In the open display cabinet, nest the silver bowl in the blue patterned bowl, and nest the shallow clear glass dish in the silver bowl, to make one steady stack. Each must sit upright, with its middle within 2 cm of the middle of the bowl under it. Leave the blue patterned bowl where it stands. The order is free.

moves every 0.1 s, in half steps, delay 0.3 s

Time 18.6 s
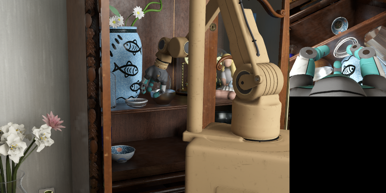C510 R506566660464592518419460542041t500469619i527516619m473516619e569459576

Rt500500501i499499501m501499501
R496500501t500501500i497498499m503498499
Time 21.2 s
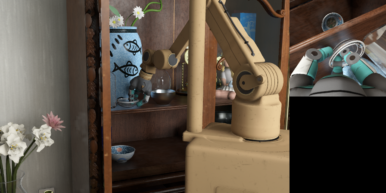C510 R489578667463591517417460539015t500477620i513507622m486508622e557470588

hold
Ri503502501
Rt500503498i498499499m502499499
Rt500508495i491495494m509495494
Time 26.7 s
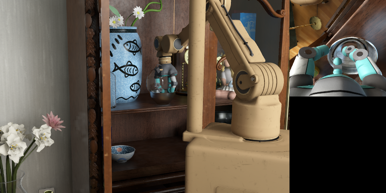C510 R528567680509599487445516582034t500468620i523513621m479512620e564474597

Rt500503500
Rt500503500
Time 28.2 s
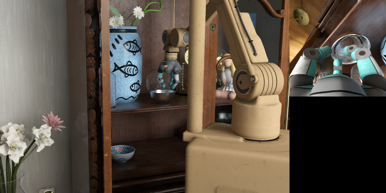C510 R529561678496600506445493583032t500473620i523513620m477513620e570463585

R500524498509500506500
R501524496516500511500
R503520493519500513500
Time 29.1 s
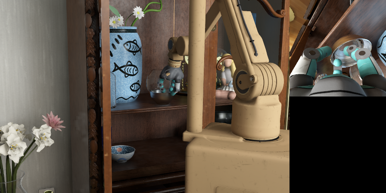C510 R530568676483595525447470579032t500473620i523513620m477513620e573460581

R498506500507500505500
hold
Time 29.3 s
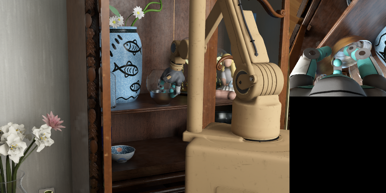C510 R530570676478592532449461577032t500473620i523513620m477513620e574460581

R500502500
Rt500502500i498499500m502499500
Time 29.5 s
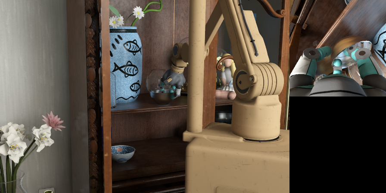C510 R530571676476590536450457575032t500473620i523513620m477513620e574460581

Rt500505500i495497500m505497500
Rt500505500
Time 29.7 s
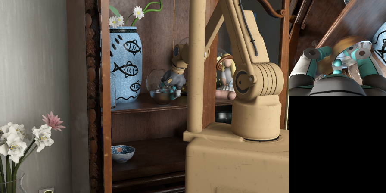C510 R530571676476590537450456575032t500473620i523513620m477513620e574460581

Rt500505500i494497503m506496503
Rt500505500i493496502m507496502
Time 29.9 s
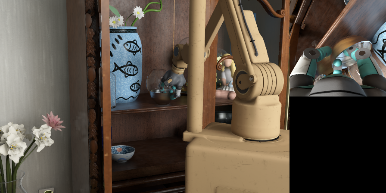C510 R530571676475590537450456575030t500474620i522513620m478513620e574460581

Rt500505500i493496500m507496500
Rt500506500i493496498
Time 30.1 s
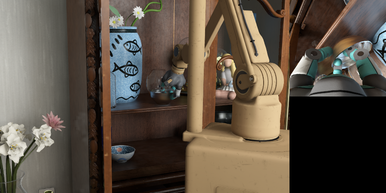C510 R530571676476590537450456575024t500478620i520511621m480511621e574460581

Rt500501500m506497498
Rt500500499
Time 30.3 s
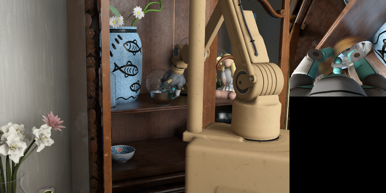C510 R530571676476590537450456575019t500480620i518510624m482510624e574460581

hold
hold
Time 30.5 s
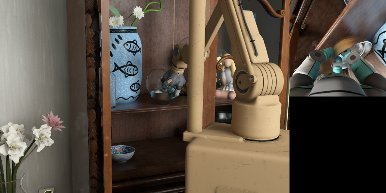C510 R530572676476590536450456575014t500482621i515509623m485509623e574460581

hold
hold
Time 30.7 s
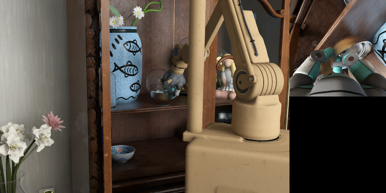C510 R530572676476590536450456575011t500480620i513507622m488507621e574460581

Rt500505497i497498498m502499498
Rt500513492i486492490m513492490
Rt500519486i477487478m522487479
Rt500520484i477487476m522487477
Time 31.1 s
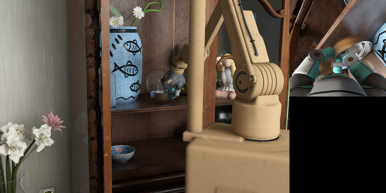C510 R530572676476590536450456575011t500480620i512507621m488507621e574460581

Rt500521484m521488478
Rt500520485i479488477m521488478
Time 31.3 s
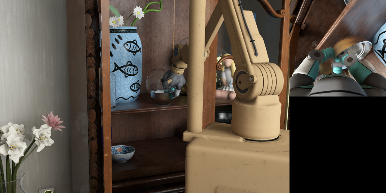C510 R530572676476590536450456575003t500482619i508505619m492505619e574460581

hold
hold
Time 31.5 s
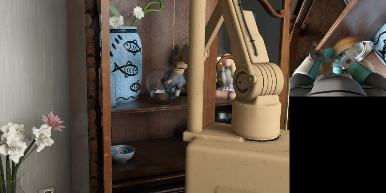C510 R530572676476590536450457575001t500483619i507504618m492504618e574460582

hold
hold
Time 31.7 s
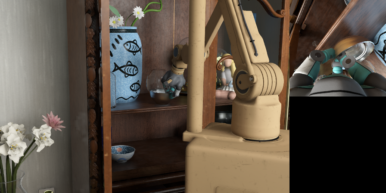C510 R530572676476590536450457575001t500484619i507504618m492504618e574460582

R502494498
hold
hold
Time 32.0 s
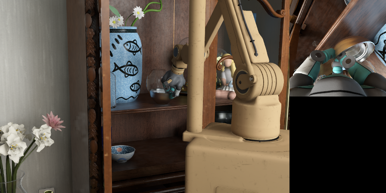C510 R530572676476590536450457575001t500484619i507504618m492504618e574460582

hold
R503480493
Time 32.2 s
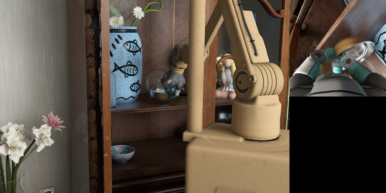C510 R530572676476590536450457575001t500484619i507504618m492504618e574460581

R506464489
R512462479
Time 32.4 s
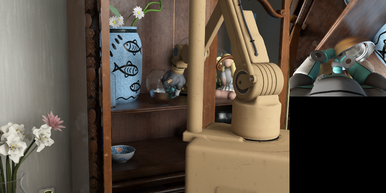C510 R530572676476590536450457575001t500484619i507504618m492504618e574460581

R515466474
R513478481
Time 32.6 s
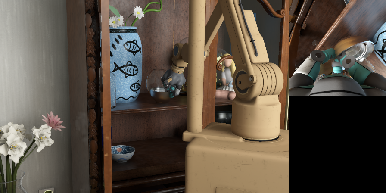C510 R531568675476590536450457575001t500484619i507504618m492504618e575458579

hold
hold
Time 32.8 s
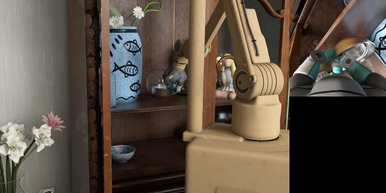C510 R532565673476590536450457575001t500484619i507504618m492504618e576456575

hold
hold
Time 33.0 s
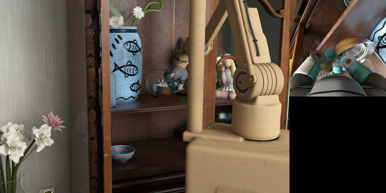C510 R533564672476590536450457575001t500484619i507504618m492504618e577456574

R500496498502500502500
R501498484502498502500
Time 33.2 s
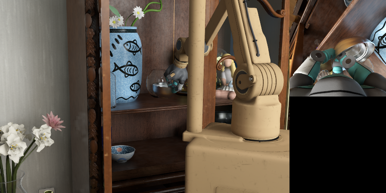C510 R533564672476590536450457575001t500484619i507504618m492504618e577456574

R506502458500494500500
R509506431497492496500
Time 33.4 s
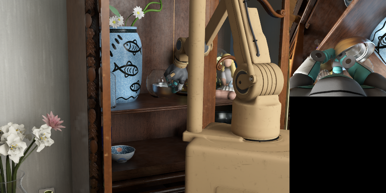C510 R533564672476590536450457575001t500484619i507504618m492504618e577456574

R509508414495490495500
R507512405493488495500
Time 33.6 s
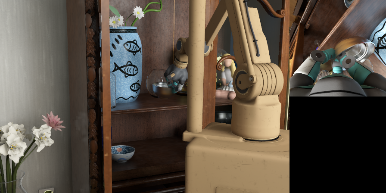C510 R533565668476590535449457574001t500484619i507504618m493504618e578455572

R505516403493488497500
R496526409493486497500
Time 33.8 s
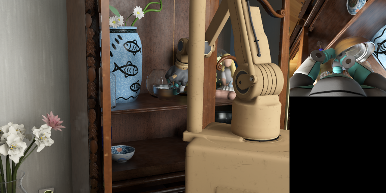C510 R534566660477591533445460573001t500484619i507504618m492504618e579453567

R483540418495484495500
R466554433495482497500
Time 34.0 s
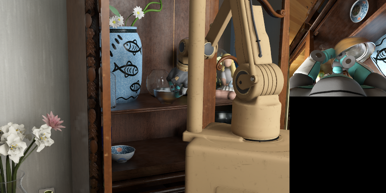C510 R535568649477593529441462572001t500484619i507504618m492504618e580452563

R450564453496480499500
R440570473498482498500
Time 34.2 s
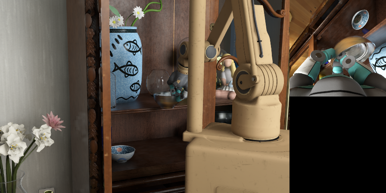C510 R534572641477594526437465569001t500484619i507504618m492504618e579452562

R434572489500488500500
R434570499
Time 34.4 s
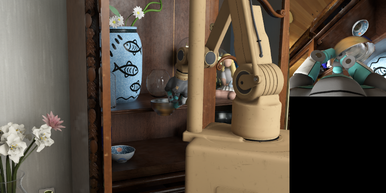C510 R529579635476594523432467565001t500484619i507504618m492504618e575454567

R436566507503500504500
R438562517503508504500
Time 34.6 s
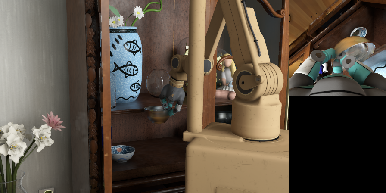C510 R522587634476594522428467562001t500484619i507504618m492504618e567458574

R438558525505516505500
R441556530507520507500
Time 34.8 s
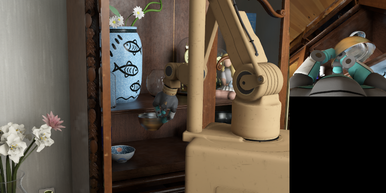C510 R515595634475594523429466561001t500484619i507504618m492504618e560464581

R441552532507524507500
R444550536507526507500
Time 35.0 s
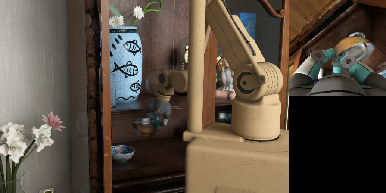C510 R508602637475594525432465565001t500484619i507504618m492504618e553470585

R442550536510528508500
R442550536510528508500
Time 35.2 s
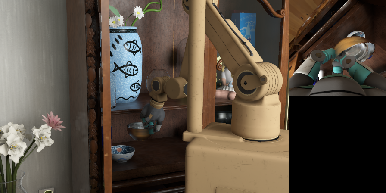C510 R502608640476592530439462569001t500484619i507504618m492504618e547476589

R442550536510528508500
R447546533509524506500
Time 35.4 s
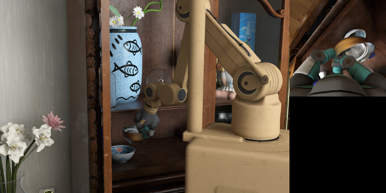C510 R496613644477591535447458574001t500484619i507504618m492504618e541483591

R457538527507520505500
R471524518505514505500
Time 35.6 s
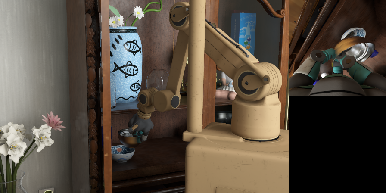C510 R489619648478589540456455578001t500484619i507504618m492504619e536490593

hold
R500498500
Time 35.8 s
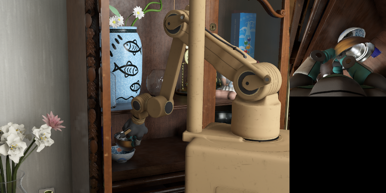C510 R484624651480588543463453580001t500484619i507504618m492504619e532496594

hold
hold
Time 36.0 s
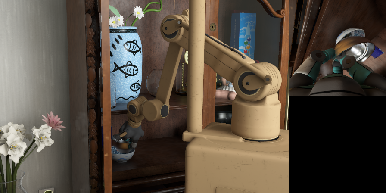C510 R483626652481588544466452581001t500484619i507504618m492504619e531498594

hold
hold
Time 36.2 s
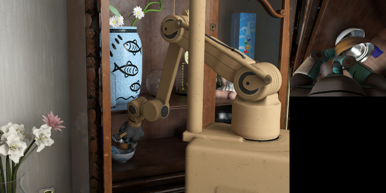C510 R483626652480588544465452580001t500484619i507504618m492504619e531498594

R500498500
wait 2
R502496500
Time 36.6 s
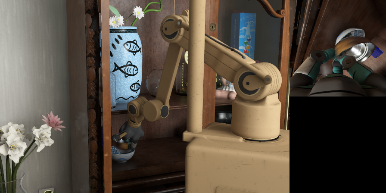C510 R483626652480588544465452580001t500484619i507504618m493504618e531498594

hold
R500498502
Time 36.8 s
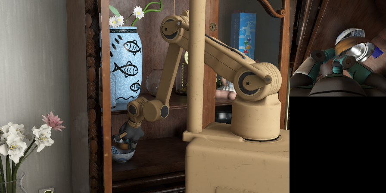C510 R483626652480588544465452580001t500484619i507504618m493504618e531498594

R491504516504500501500
R482512532
R480518541
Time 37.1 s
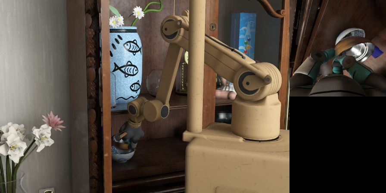C510 R483626653480588544465452580001t500484619i507504618m493504618e531498595

R481520538
R486520531
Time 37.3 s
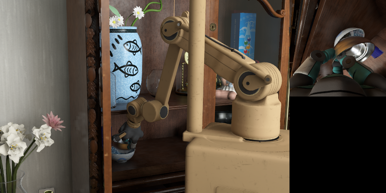C510 R481627656480587545465451580001t500484619i507504618m493504618e530501596

R490522522
R496520513
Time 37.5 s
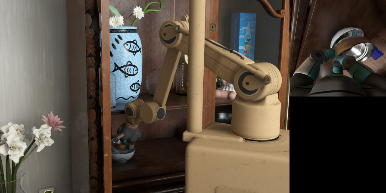C510 R479630660480587545465451580001t500484619i507504618m493504618e530504598

R499516504
R500508500
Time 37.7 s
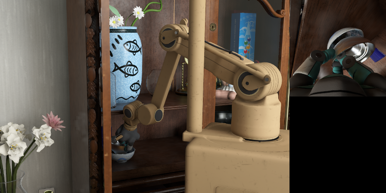C510 R478633663480587545465451580001t500484619i507504618m493504618e529507599

hold
hold
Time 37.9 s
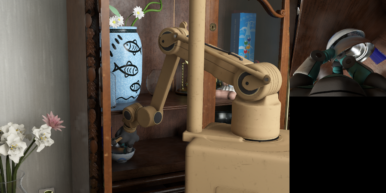C510 R477635664480587545465451580001t500484619i507504618m493504618e529510600

hold
R502500500500500500500i480488478
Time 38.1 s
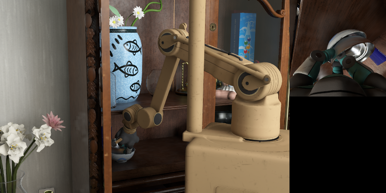C510 R477635664480587545465451580001t500484619i507504618m493504618e529510600

Rt500514490i485491486m516491486
Rt500505497i498499498m503498498
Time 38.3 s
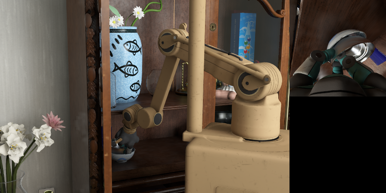C510 R477635664480587545465451580001t500484619i507504618m493504618e529510600

Rt500498500i507504504m494504503
R500498500t500497501i509505505m492504504
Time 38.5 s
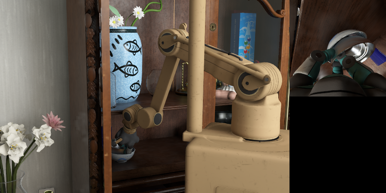C510 R477636663481587544465452580001t500484619i507504618m492504619e529510600

Rt500499500i509505505m492505504
Ri509505504m493504503
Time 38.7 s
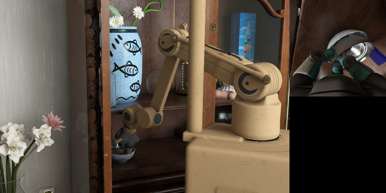C510 R477635663481587544465451580004t500482620i508505619m491505620e529510600

Rt500497501i505503502m495503502
R500498500t500495501i502501499m498501499
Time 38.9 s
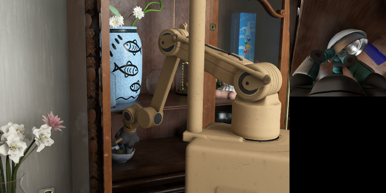C510 R477635664480587545465451580011t500483619i513507622m486508622e529510600

R502486498t500492502i506503498m496502498
R504472491t500494502i503502497m498501497
